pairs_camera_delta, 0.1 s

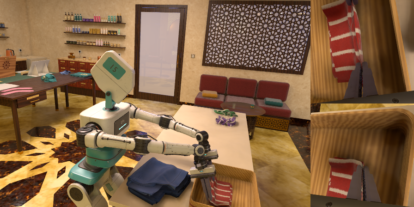R 286 499 1191, 24 97 -1, -89 23 39, 4. L 342 451 1350, 22 97 -6, -89 23 39, 4. Base. Camera 857, 5 -95 -30

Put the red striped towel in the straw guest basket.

R: position x=+0 y=+0 z=+0 rotation rx=-0.3 ry=-0.1 rz=+0.3 grip=+22 | L: position x=+0 y=+0 z=+0 rotation rx=+0.1 ry=-0.1 rz=+0.1 grip=+22 | base forward=+0 left=+0 turn_left=+0.0
